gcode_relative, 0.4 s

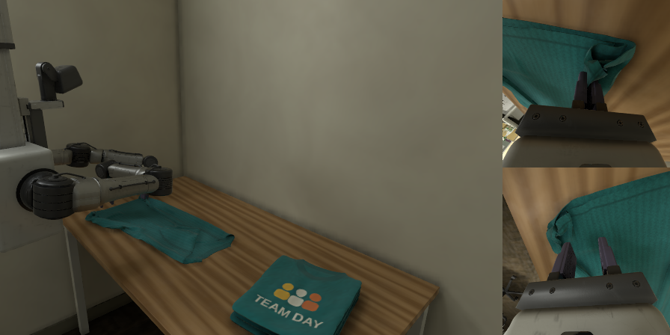R 406 167 77, 3 31 -95, 100 -8 0, 39. L 621 180 34, -30 -4 -95, 94 -16 -29, 3. Base. Camera -346 -1194 690, 77 57 -29, 60 -80 3

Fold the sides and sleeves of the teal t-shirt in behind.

T2 G91 G1 X0.3 Y0.0 Z-2.3 A0.1 B0.1 C-0.1 S4.1
